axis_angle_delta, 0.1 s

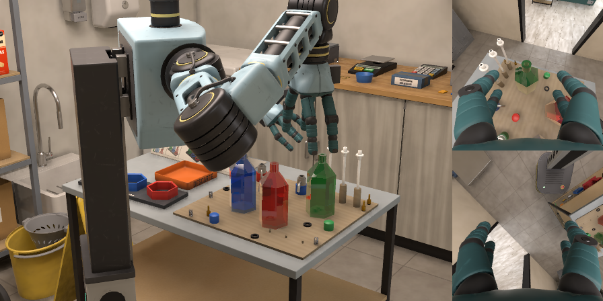R 242 -340 484, 0 0 -100, 0 100 0, 112, tips 19 -66 131, 19 66 131, -19 66 131, -19 -66 131. L 489 337 244, 62 -45 -64, -59 -81 0, 91, tips 19 54 132, 19 -53 133, -19 -53 133, -19 53 133. Base. Camera -178 -1353 839, 24 91 -33, 97 -26 -1

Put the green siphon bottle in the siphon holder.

right position: 0.0 0.0 0.0
left position: -0.2 0.1 -4.1; rotation: 0.69 -0.21 0.70 0.3; gripper: 8.8; thumb: 0.0 0.3 -0.1; index: 0.0 -0.4 -0.1; middle: 0.0 -0.4 -0.1; ring: 0.0 0.4 -0.1
